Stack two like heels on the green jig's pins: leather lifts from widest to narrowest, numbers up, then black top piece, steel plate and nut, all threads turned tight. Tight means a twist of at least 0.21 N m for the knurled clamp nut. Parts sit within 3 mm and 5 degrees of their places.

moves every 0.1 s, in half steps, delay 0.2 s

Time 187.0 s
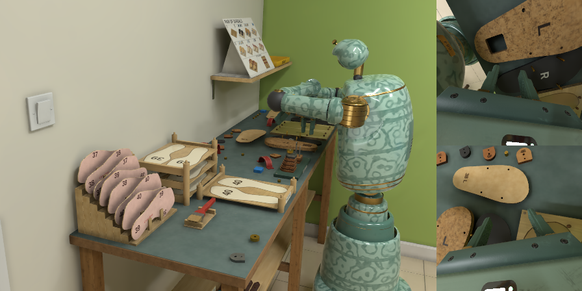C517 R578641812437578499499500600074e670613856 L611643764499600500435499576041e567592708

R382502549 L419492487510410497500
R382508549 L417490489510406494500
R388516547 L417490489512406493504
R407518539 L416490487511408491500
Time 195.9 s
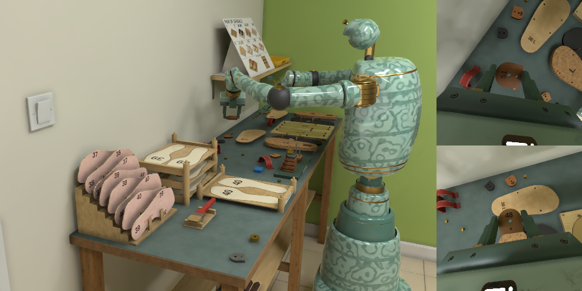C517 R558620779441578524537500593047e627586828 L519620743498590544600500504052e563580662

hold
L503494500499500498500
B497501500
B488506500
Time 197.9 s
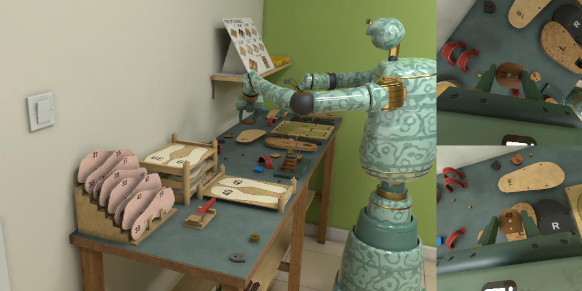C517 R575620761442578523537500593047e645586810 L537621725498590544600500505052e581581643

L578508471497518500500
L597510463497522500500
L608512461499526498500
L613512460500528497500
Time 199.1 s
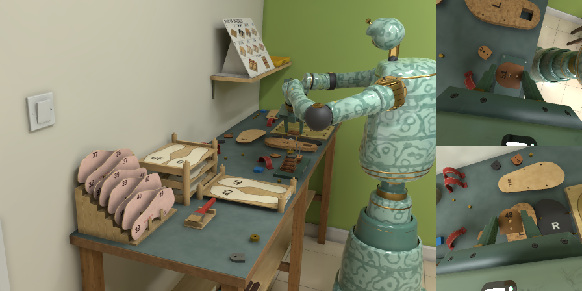C517 R575620761442578523537500593047e645586810 L588626706515590541593501464052e590587613

hold
L500504497
L500510494498502504500
L501514492497502505500
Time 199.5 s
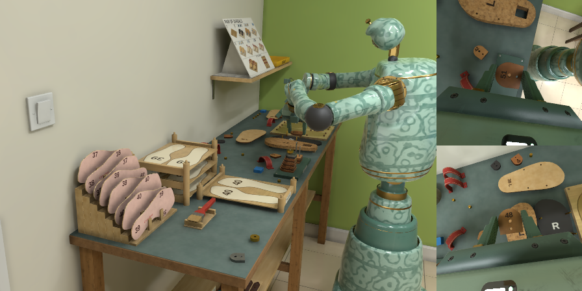C517 R575620761442578523537500593047e645586810 L590627706516590540593500463052e590586613

L499516490496502508500
L499518490495500507500
L501518492497500505500
L502516496
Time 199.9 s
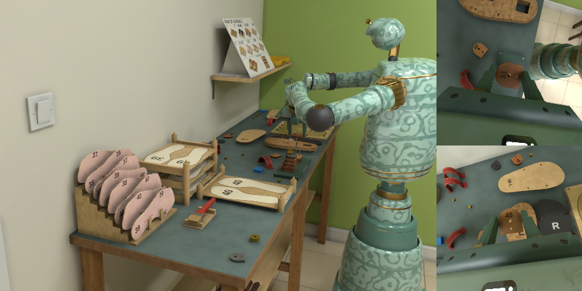C517 R575620761442578523537500593047e645586810 L589629704513591539592503462052e591587612

L502516499
L500514500
L500514500
L502514499
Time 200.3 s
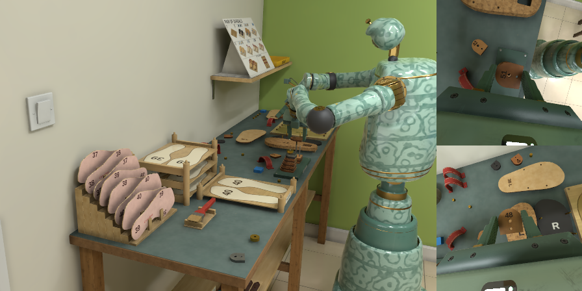C517 R575620761442578523537500593047e645586810 L589633703511592537592504462052e591589611

L502514499
L500508500
hold
hold
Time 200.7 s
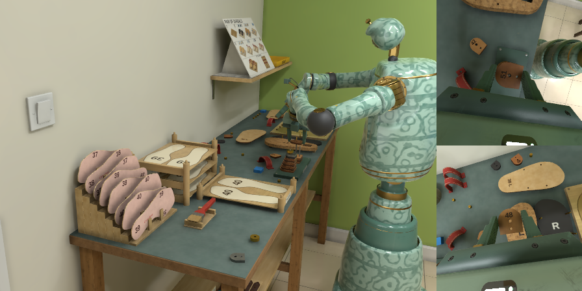C517 R575620761442578523537500593047e645586810 L589636703511592537592504462052e592590611

L506502500
L506508500
L504522502502500499500
L503536500503500495500
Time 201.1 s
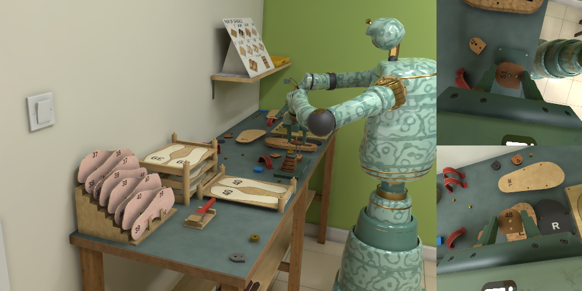C517 R575620761442578523537500593047e645586810 L590637703511592537592504462052e592591611

L500546500504500492500
L499552498504500489500
L499542498
L500528497500500497513
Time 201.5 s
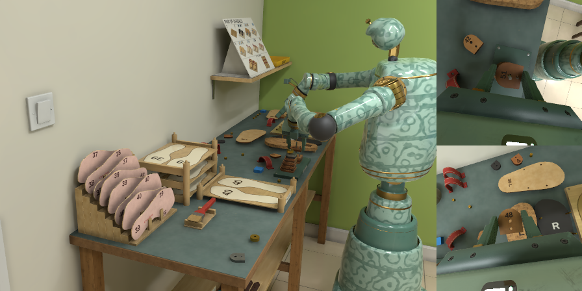C517 R575620761442578523537500593047e645586810 L590643703514591539593502462052e593594611

L502514499
hold
hold
L500498500
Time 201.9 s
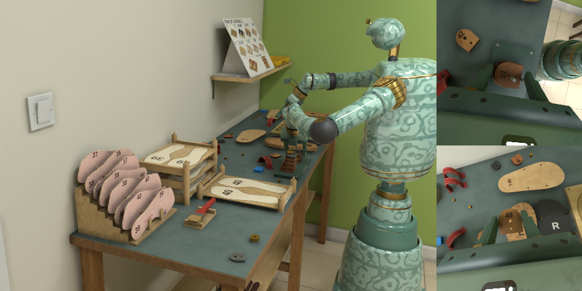C517 R575620761442578523537500593047e645586810 L590650703518590540592499462065e595598611

L500496500
L500492500
L500478500
R502500499 L500462500
R504500486 L503440500
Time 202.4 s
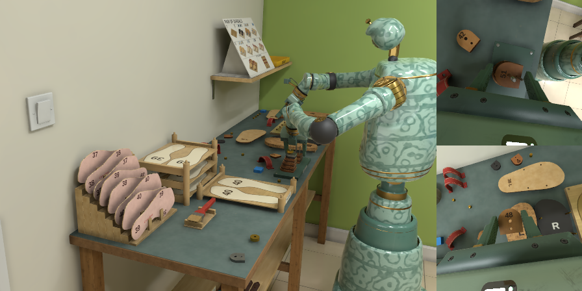C517 R575620761442578523537500593047e645586810 L589649703517590540592499462065e594598611

R507502468 L500424500
R511504438 L489418496
R516508413 L471420490
R519510392 L446428483
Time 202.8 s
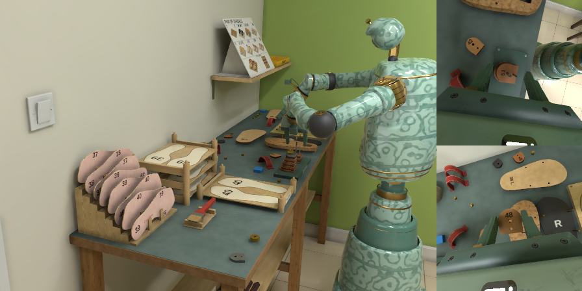C517 R576620756442578523537500593047e643586808 L589636703517590540593499462065e593592610

R522512383 L425438477
R520512378 L412446472501500502500
R520512378 L407452474
R522512383 L420462476
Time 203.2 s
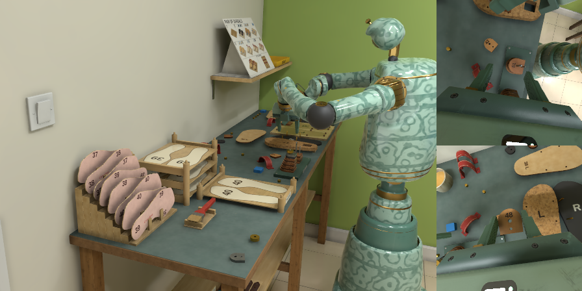C517 R580623734441578523537500593047e634585793 L577622699517590540592499462065e591584610

R521512388 L439472483
R518508406e486502412 L465484490
R516504429e493506433
R510502463
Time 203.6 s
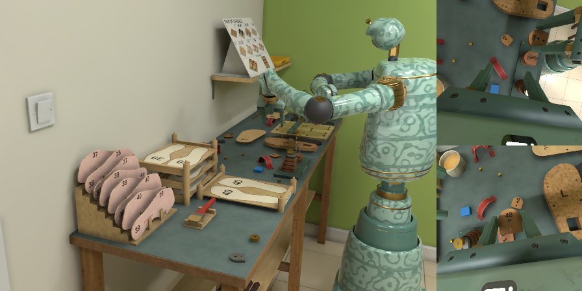C517 R584626710441578523537500593047e627583772 L561615695517590540592500462065e589580612

R504502486
R500500500500500500500
hold
hold
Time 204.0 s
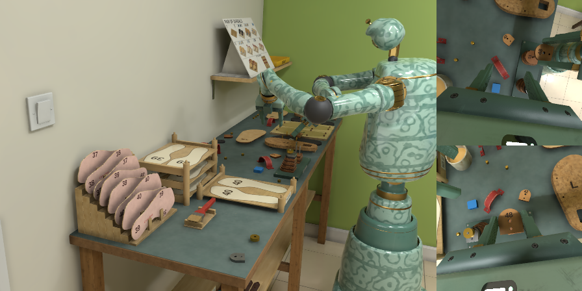C517 R585626703441578523537500593047e626584763 L561615695517590540592500462065e589580613

R503502500497500500500
R503508500496498498500
R504512499493496498500
R504514499493496498500
R506514500493496498500
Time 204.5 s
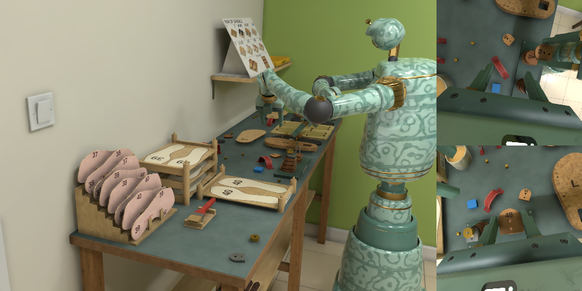C517 R586627703442578522536501593047e626584763 L561615695517590540593500462065e589580613

R506514500
R504514499496500498500
R502514499
R500514500500500500500
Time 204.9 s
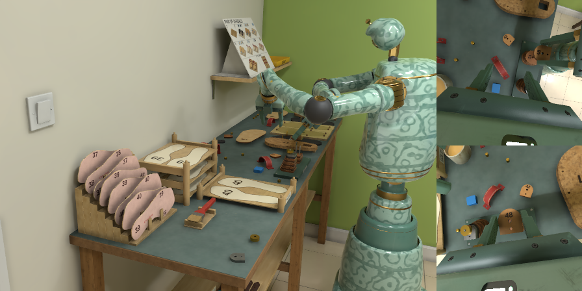C517 R586630703442580517534505594047e627588766 L561615695517590540593500462065e589580613

R500516500
R502514499
R502516499
R503518500
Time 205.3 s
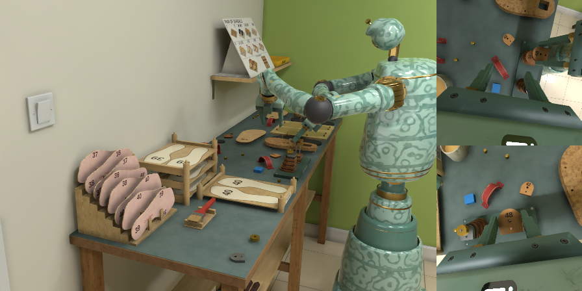C517 R586633703443580516534505594047e627590766 L561615695517590540593500462065e589580613

hold
R503516500
hold
L502496499
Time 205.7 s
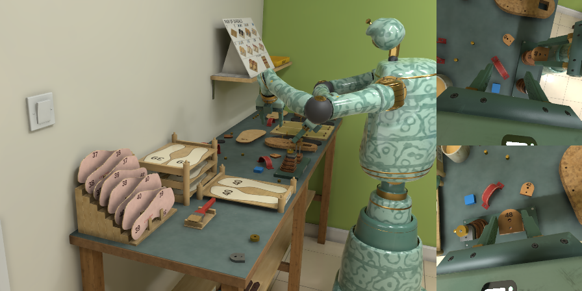C517 R586634703442579517534506594048e627591766 L561615695517590540593500462065e589580613

R503504500 L500490500
R503500500 L500480500
R503490500 L500462500
R503478500 L502450499
